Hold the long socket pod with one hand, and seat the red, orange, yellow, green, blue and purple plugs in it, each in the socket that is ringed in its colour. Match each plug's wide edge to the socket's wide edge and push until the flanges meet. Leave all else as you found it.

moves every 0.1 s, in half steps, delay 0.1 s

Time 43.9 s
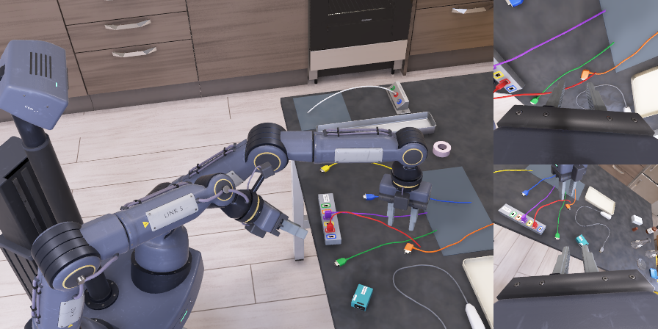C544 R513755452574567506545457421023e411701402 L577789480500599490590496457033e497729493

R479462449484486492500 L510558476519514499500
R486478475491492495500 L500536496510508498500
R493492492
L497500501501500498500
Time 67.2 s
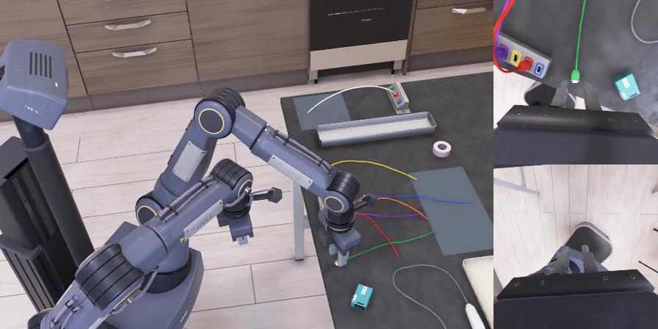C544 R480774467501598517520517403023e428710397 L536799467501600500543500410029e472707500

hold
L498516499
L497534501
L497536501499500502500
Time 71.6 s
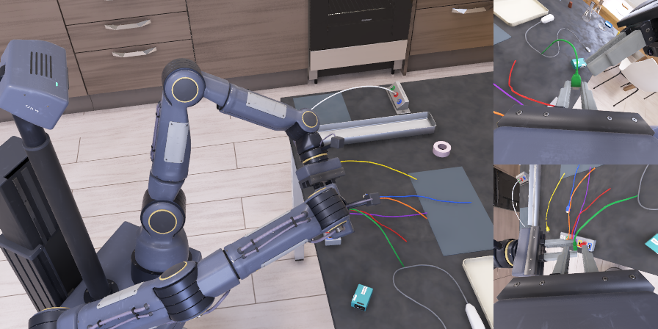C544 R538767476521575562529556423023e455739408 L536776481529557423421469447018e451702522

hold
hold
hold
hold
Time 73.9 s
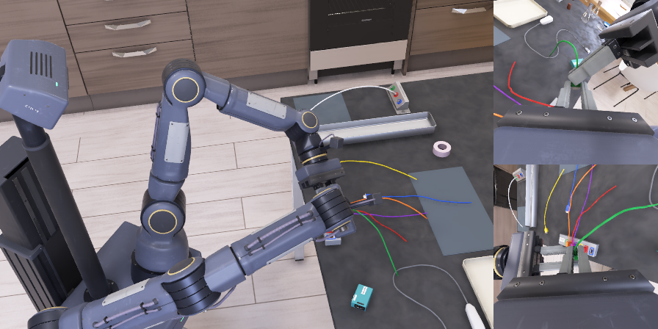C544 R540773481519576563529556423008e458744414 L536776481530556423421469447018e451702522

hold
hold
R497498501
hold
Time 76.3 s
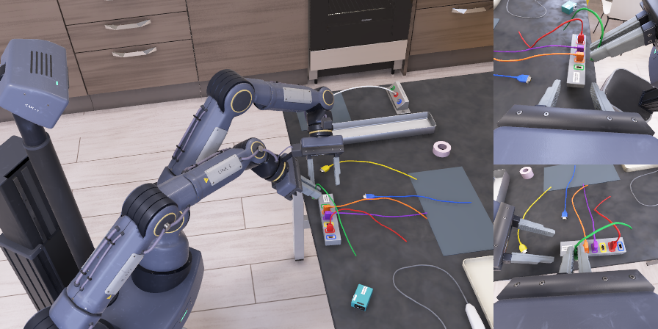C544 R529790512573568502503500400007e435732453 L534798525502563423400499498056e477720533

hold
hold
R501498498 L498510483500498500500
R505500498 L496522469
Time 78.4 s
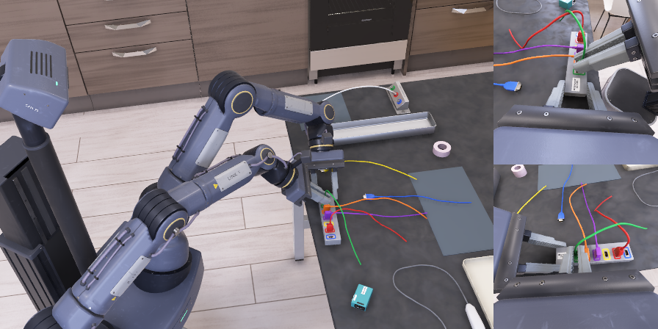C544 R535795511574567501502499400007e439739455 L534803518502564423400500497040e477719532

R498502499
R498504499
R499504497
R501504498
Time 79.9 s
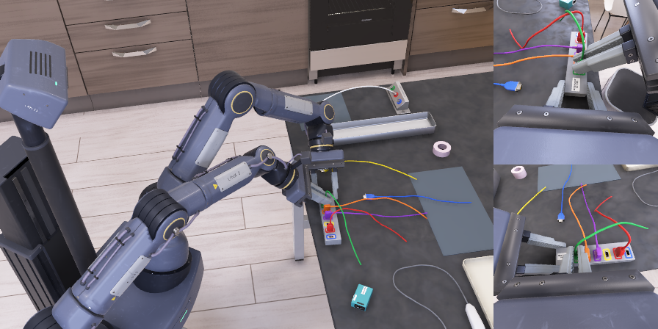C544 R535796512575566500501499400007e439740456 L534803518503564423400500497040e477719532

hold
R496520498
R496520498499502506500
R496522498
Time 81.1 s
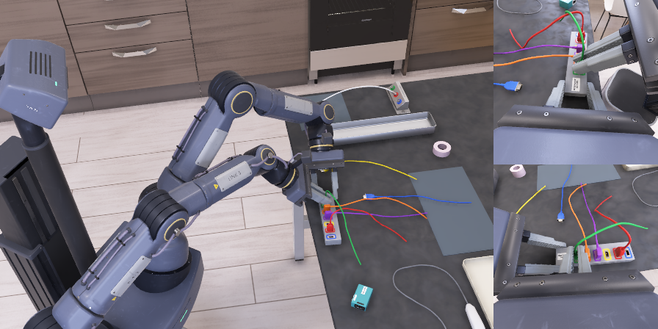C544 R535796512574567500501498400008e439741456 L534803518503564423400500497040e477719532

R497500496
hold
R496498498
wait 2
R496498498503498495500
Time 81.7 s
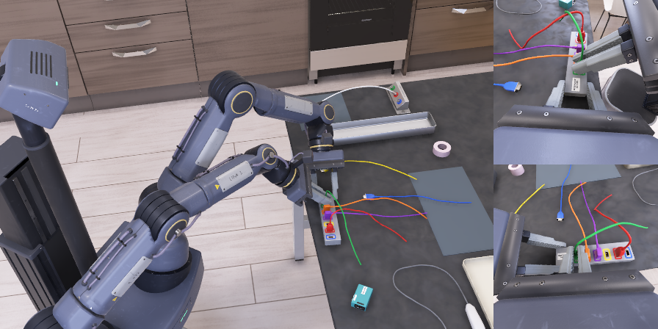C544 R535796512573568499501498400008e439741456 L534803518502564423400500497040e477719532

R494496499503498490500
R494494499502498488500
R494494499501498489500
R495496497501498494500
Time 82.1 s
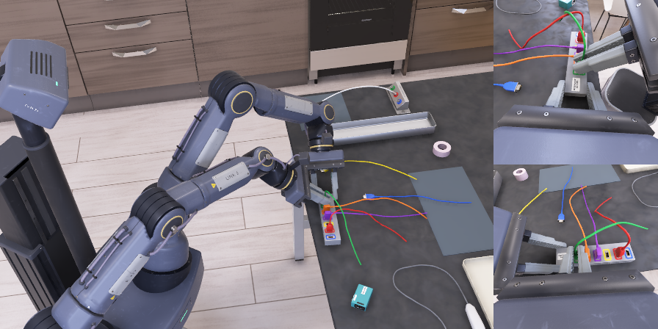C544 R535796511577564501502500400008e437738456 L534803518502564423400500497040e477719532

hold
hold
R498498499500500500500
hold
R496500498501500503500
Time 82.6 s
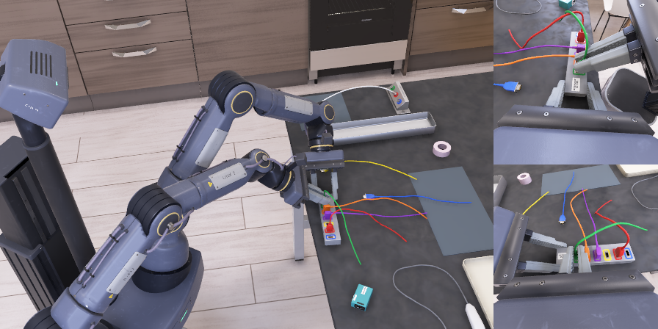C544 R535795511578562502503500400008e436736456 L534803518502564423400500497040e477719532

R496500498501500507500
R498500499500500509500
R497498501498500508500
hold
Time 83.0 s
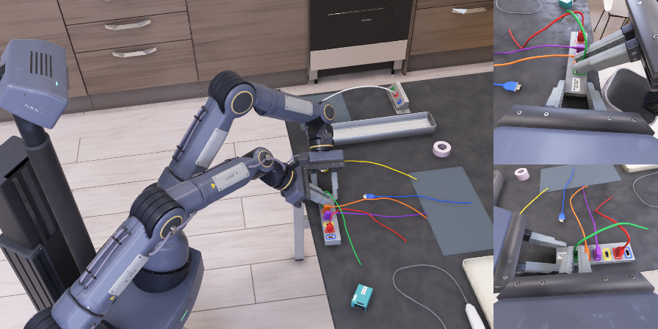C544 R535796511575566502503500400008e438737455 L534803518502564423400500497040e477719532

hold
hold
R499498497501500494500
R499498497500500487500
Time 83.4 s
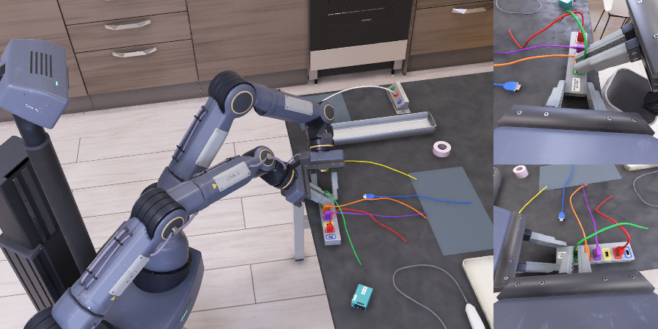C544 R535795511575566502503500400008e438738455 L534803518502564423400500497040e477719532

hold
hold
R498502499500500500500
R498504499
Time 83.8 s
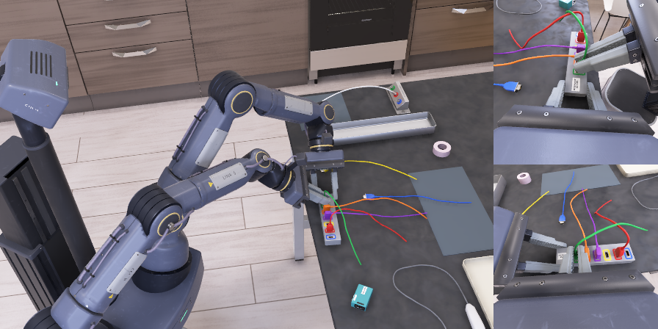C544 R535795511578562502503500400008e436737456 L534803518502564423400500497040e477719532

R498504499
R498504499
R501504498
R501504498
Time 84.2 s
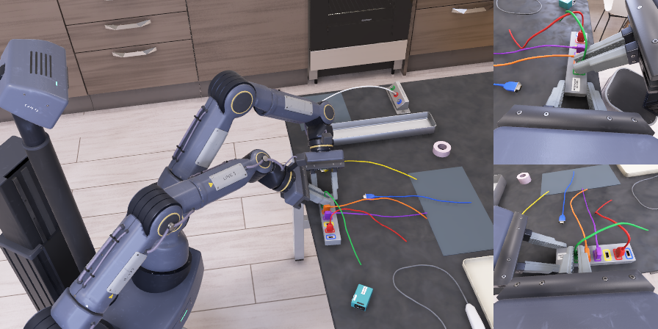C544 R535796511578562502503500400007e436737456 L534803518503564423400500497040e477719532

R501504498
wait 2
R499508497
R498512499
R496514498
R496516498
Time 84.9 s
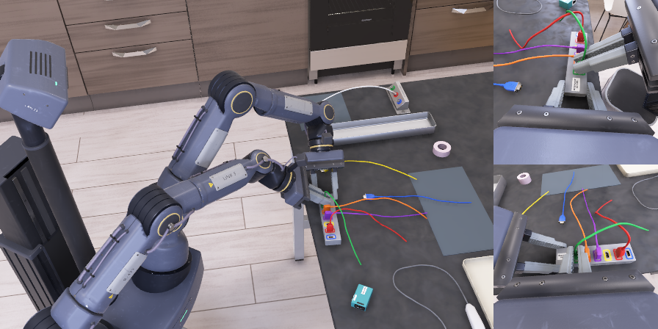C544 R535796511579562502503500400007e436737456 L534803518503564423400500497040e477719532

R496518498
R496520498500500504500
R496520498499500506500
R496518498
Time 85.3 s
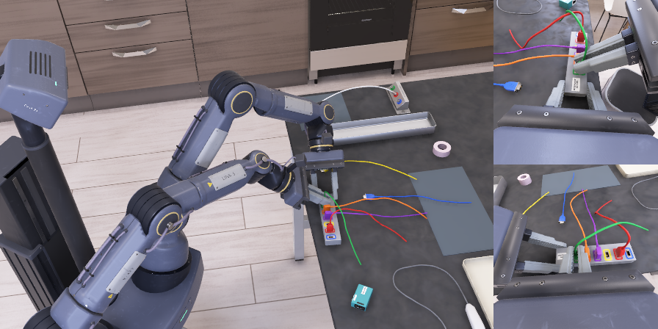C544 R535796511579561502503500400007e436737456 L534803518503564423400500497040e477719532

R496520498
hold
hold
R496522498
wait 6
R496520498
hold
hold
hold
R496522498
hold
hold
hold
R496522498499500506500
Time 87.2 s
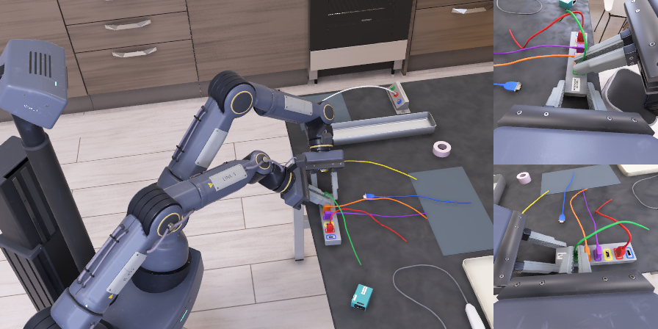C544 R535796511579562502503500400007e436737456 L534803518503564423400500497040e477719532

hold
hold
R496518498
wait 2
R496506498
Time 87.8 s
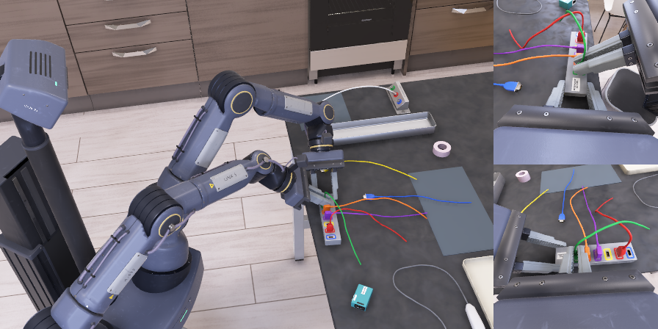C544 R535797512578563502503500400007e437738456 L534803518503564423400500497040e477719532

R496496498
R496492498
hold
hold
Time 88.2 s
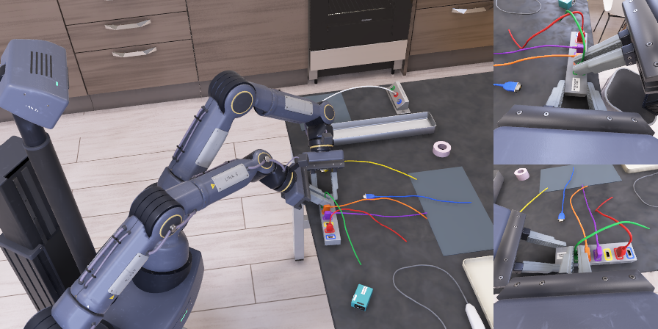C544 R535797511577564502503500400007e437738456 L534803518502564423400500497040e477719532

R498494499502500496500
R497494501502498496510 L497500501501498498514
R496496500500498496505
R496494498499500497500 L498500499500500500500
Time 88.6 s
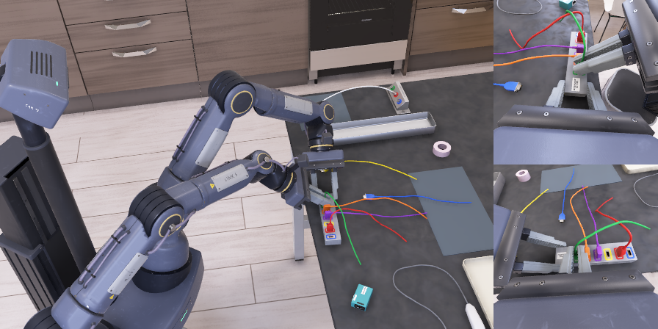C544 R535797512578563503504500400007e437737456 L534803518503564423400500496040e477719532

L498500499
hold
R496502500
R496500500 L498496499
R485488499 L497488505
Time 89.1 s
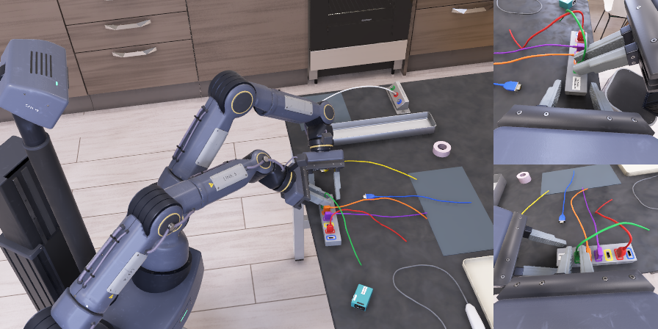C544 R535796511578562503503500400013e436737456 L534803518503564423400500497054e477719532

R471476499501500503500 L497476510
R462464498 L497466514502498501500
R462462496502498505500 L497458514503494506500
R466466496506494510500 L497452510508486515500
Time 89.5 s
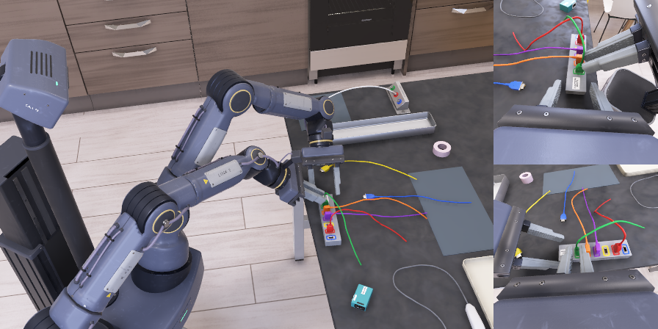C544 R531792511577563503503501400012e433732455 L534799520503564423400499496054e476718532

R471470496512490515500 L497448505512480524500
R474470493514488516500 L498448504516476526500
R475470492514486516510 L498452508514474525475
R473472491514486516500 L499456511514474525500
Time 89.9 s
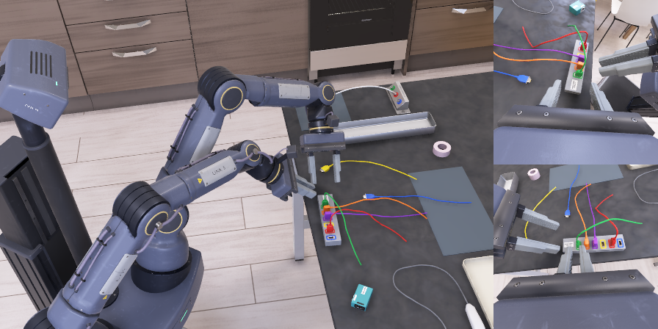C544 R524785510570570514510509401012e433723443 L534788522503571430403484480054e470712528

R472470488514488516500 L498460512514474525500
R472468488514488516500 L497464514514472525500
R472468485516488517500 L498468517515470524500
R473468483514488516500 L498474517515470524500
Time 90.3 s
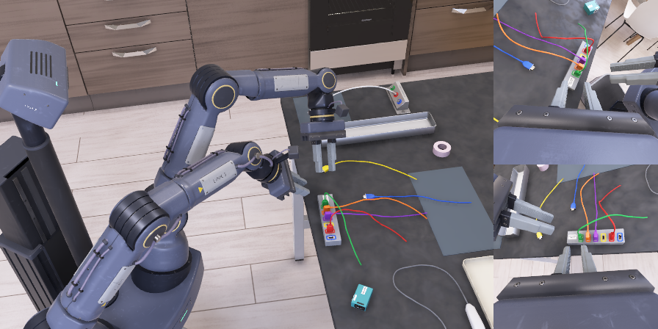C544 R519779509561575526517519403023e434719434 L534781525502578437412471462029e468710526

R473466482513488518500 L497478519514472521500
R473466482513488518500 L496482521514470521500
R473466479513488518500 L498484521515468519500
R471464478514486516500 L498486521515468519500
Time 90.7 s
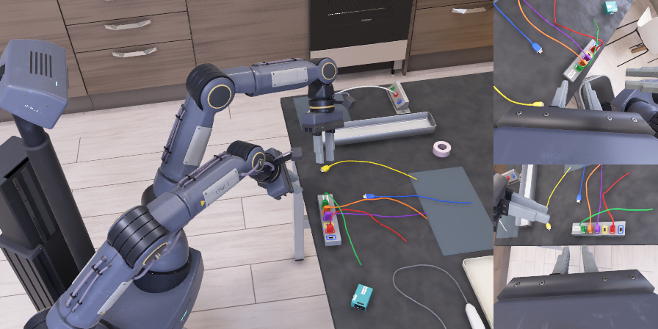C544 R514773505548579538522531408022e436717422 L534776529502584446428463441029e466708524

R471466478514486516500 L497492523513470518500
R472464476513488518500 L499496524513468518500
R474464477513488518500 L500500522514468516500
R472464476513488518500 L497502523515466515500
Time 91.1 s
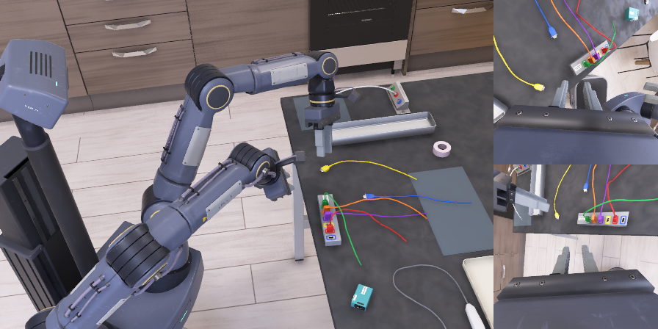C544 R508764500532580551526545414022e438717409 L534775535501590456453462421029e466708523

R471464474513488518500 L497506523517466516500
R470464475511486517500 L497510523515466515500
R472464476511486517500 L500514522516466513500
R472464476513488518500 L498516521515466510500
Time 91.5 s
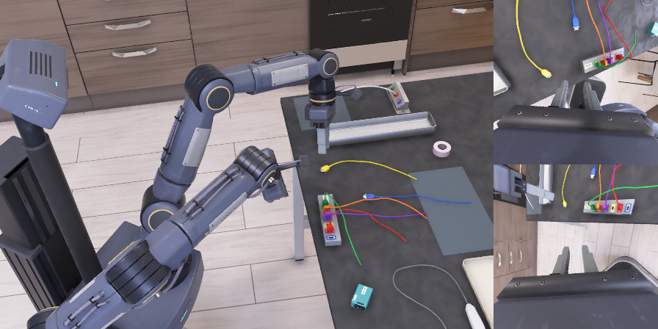C544 R503758495519578560527554420022e438717403 L534776539501594466475467409029e466708522

R471464474513488518500 L496518521515464510500
R471464474513488518500e512518472 L497522519515464510500
R473464474510488519500 L497526519516464508500
R473466474510488519500 L498528517514466507500
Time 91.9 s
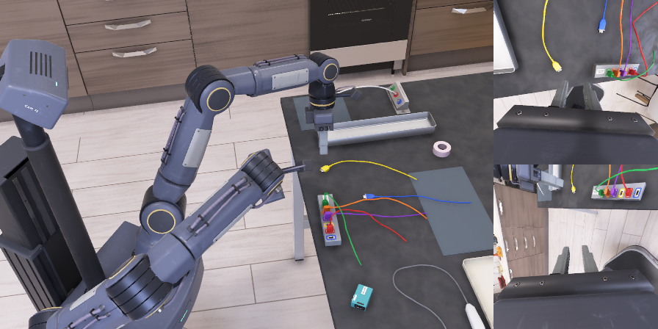C544 R497750490504573568526565428022e440720396 L534780544501597476502476403029e466707521

R472464476511486517500 L498530517515464506500e512500486
R470464475513486518500 L498534512515464506500
R470464475512486520500 L497538510515464506500
R472464476510488519500 L497540510516464504500
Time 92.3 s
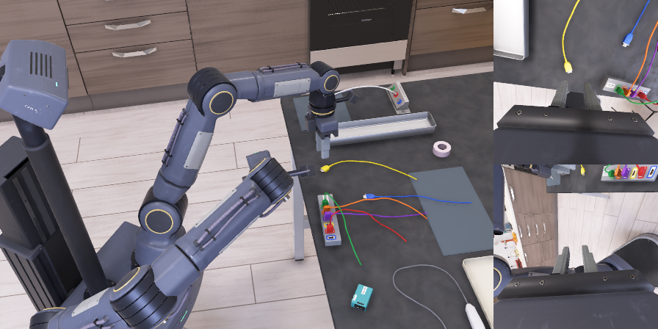C544 R492743485488567573523574436022e441722393 L534787547501599487528487405029e468707518

R472466481510488516500 L499542506515464501500
R475470483509488514500 L498536504513470500500
R481478485507490513500 L496530503511476501500
R489486492 L497516501506486501500
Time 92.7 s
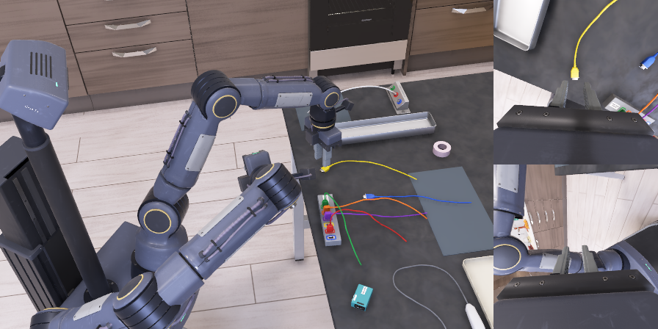C544 R487736481473559576519581444022e443724391 L534796549500600498551498414029e470708516

R493496496503498504500
R496498500
hold
L496500498
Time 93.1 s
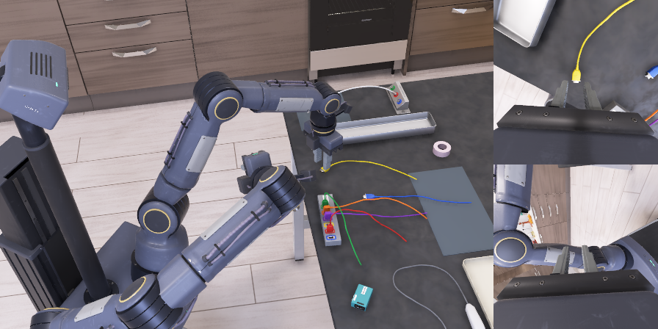C544 R486735480469556577517583446022e443725391 L534799549500600501557500418029e471708515

L498516499
L498532499498502499500
L498532499
L498522499
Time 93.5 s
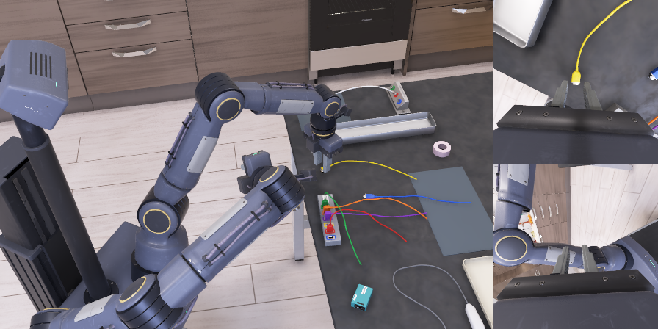C544 R486735480469556577517582446022e443725391 L534802549500600500556500417029e472709515

L498510499
hold
hold
L496498500500500500471
hold
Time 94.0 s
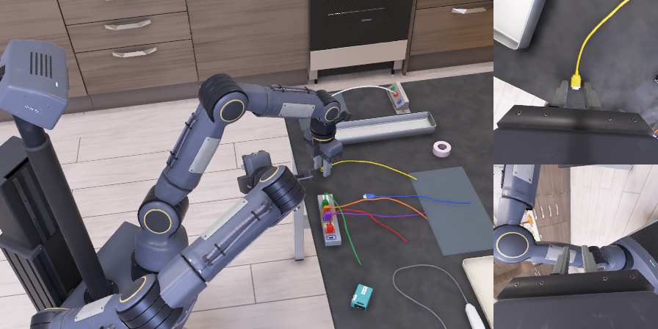C544 R486735480469556577517582446022e443725391 L534805549500600500556500417029e473710515

L498498499
hold
hold
hold
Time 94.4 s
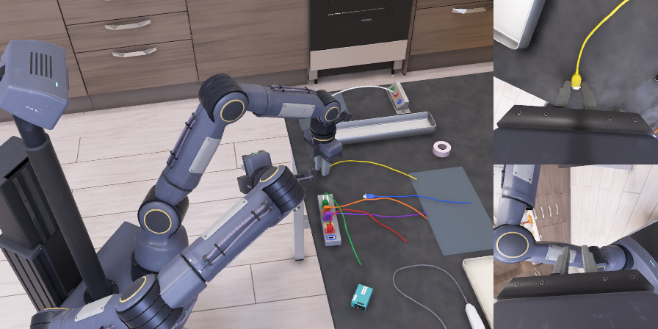C544 R486735480469556577517582446022e443725391 L534805549500600500556500417018e473710515

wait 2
R499500502499502497500 L497484501499502497500
R504504505 L497472501497508496500
R515512510501504494500 L497464496494518495500
R528520515500506491500 L497464492488528494500
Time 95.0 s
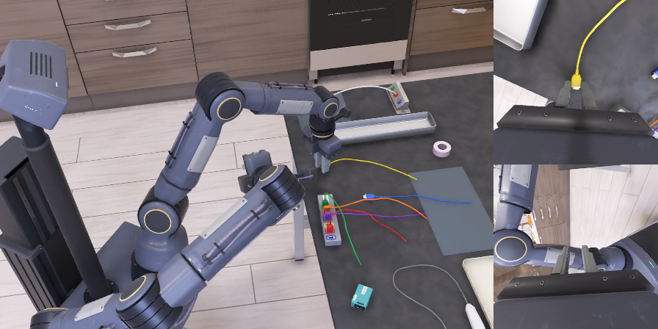C544 R487736480471557577518582446022e443725391 L534802549502600498552498415018e472709516

R534524518499508488500 L499464488485532490500
R535524519499508488500 L498464486486534488500
R535524519499508488500 L499466481486534488500
R535524519499508488500 L500468478487534486500
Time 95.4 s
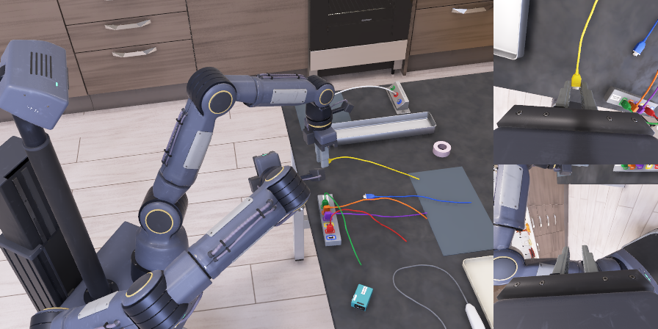C544 R495741484479559578521580444022e445727393 L534795546507599487531486406018e467707519

R537524519499508488500 L500470475487534486500
R538524518499508488500 L500470473488532485500
R538524518499508488500 L501470471488532485500
R538524518499508488500 L501472469489534483500
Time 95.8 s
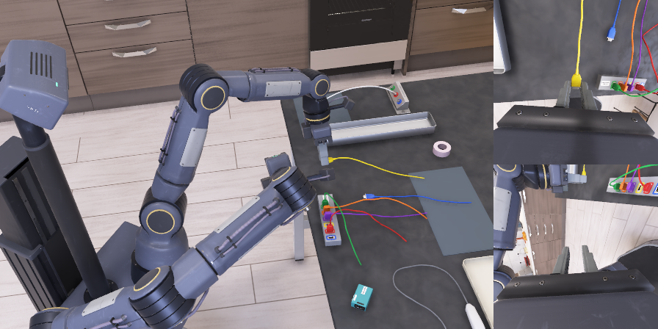C544 R504747489490561578525578442022e448729398 L535788540513596475502474403018e462705521

R538524518499508488500 L499474468490532481500
R537524519499508488500 L500476466490532481500
R535522519499508488500 L500476466491530482500
R538524518499508488500 L501478464491530479500
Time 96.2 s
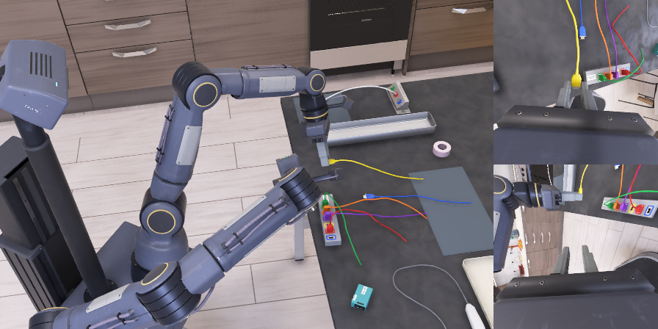C544 R512752492498562578527576441022e450731401 L536784534518592465479469407018e459704521

R535522519499508488500 L500480466491530477500
R535524519499508488500 L500482466491530477500
R534522518499508488500 L501482467491530477500
R534522518498508487500 L500484466492530476500
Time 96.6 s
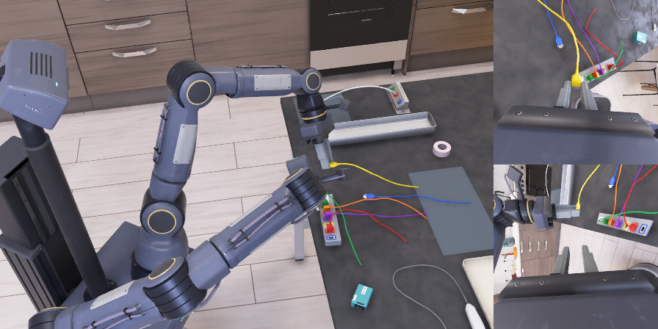C544 R521758497508562578530573438022e453735407 L536780527524585454452469418018e455703522

R531522518498508487500 L501486469492528476500
R530522520499508488500 L500486470493528474500
R528522519499508488500 L499488472493528474500
R527520518498508487500 L500490475494526472500
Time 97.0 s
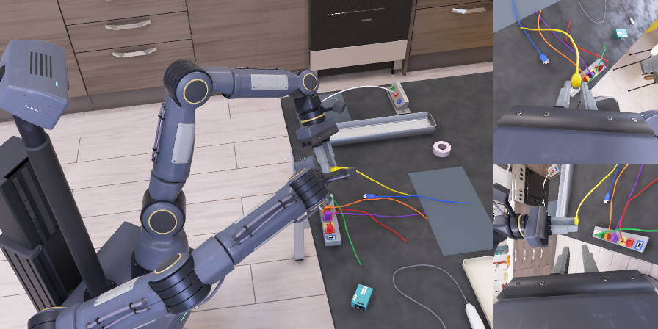C544 R528763501517562576533569436022e454737411 L537778520529578444431477432018e453703522

R524518519497508489500 L499492479494524472500
R523518521498508490500 L499494481495524470500
R521516520499508488500 L499496484495524470500
R518516518498506487500 L498498487495522470500
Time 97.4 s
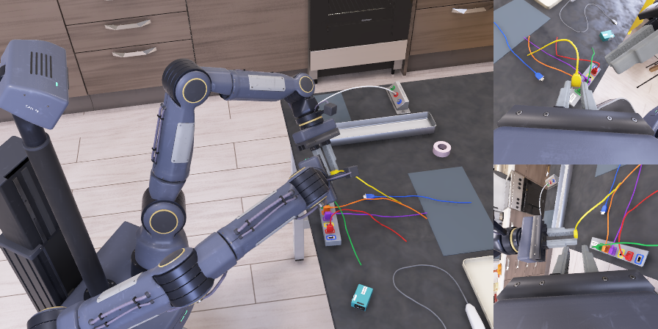C544 R533766505525562574534566433022e455738415 L537777517533570437418488444018e453703523

R511512517498506490500 L497500492495520475500
R509510514499506493500 L497500496497516480500
L499498497499508488500
R499500502
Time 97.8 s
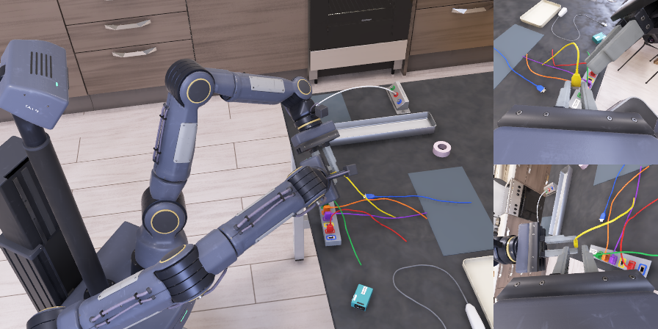C544 R536769508532561572535563431022e455739418 L537777516535563431411501455018e455704523

L496498498
hold
hold
hold
R504506509498500499500
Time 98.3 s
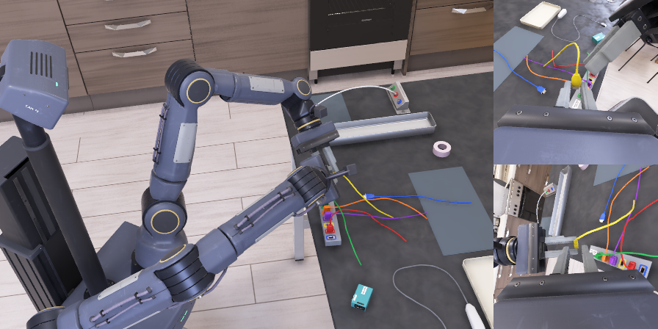C544 R536769508532561572535563431022e455739418 L537777515536563431411502455018e455704523

R511514517498498499500
R512518524
R512514520
R507510517500500500500
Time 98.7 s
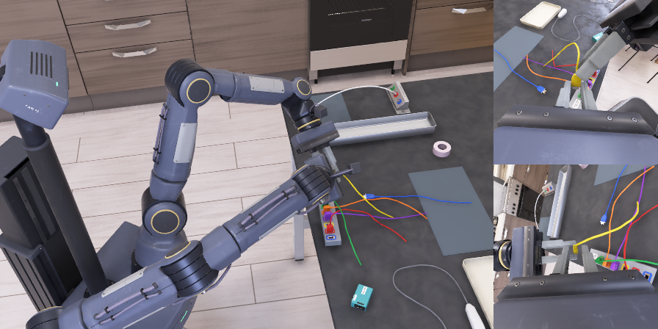C544 R538772512531562572536562431022e456744423 L537777515536563431411502455018e455704523

R504506509
R500504504
R498500499500500500500
R498498499
